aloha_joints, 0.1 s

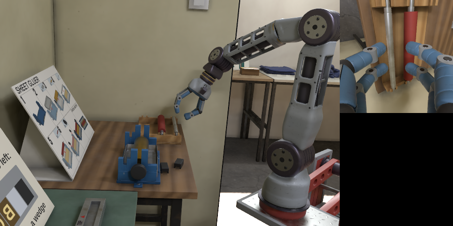R joints 84 -10 127 34 45 -67, 457 -398 105, 43 -32 -84, 66 -52 54, 28, tips 18 -22 146, 18 22 147, -18 22 147, -18 -22 147. Torso joints 150. Base. Camera 1342 547 454, -63 -73 -27, -76 64 5
[1.465, -0.171, 2.222, 0.594, 0.777, -1.164, 0.22, 0.018, -0.022, 0.146, 0.018, 0.022, 0.147, -0.018, 0.022, 0.147, -0.018, -0.022, 0.147, 0.150, 0.000, 0.000, 0.000]

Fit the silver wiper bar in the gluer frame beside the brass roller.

[1.554, -0.133, 2.224, 0.683, 0.777, -1.326, 0.23, 0.018, -0.022, 0.147, 0.018, 0.022, 0.147, -0.018, 0.022, 0.147, -0.018, -0.022, 0.147, 0.150, 0.000, 0.000, 0.000]
